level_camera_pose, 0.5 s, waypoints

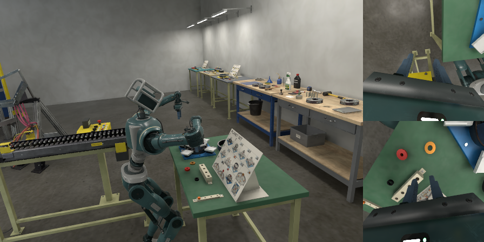R 60 681 1541, 0 100 1, 36 -1 93, 29. L -65 619 2155, 0 100 0, -19 0 -98, 50. Base. Camera 819, -2 29 96, 100 8 0
R515670635500600501536499593029 L484655789500600500481500402050 B500500500

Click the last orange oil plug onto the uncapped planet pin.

R515677590501600500536500593029
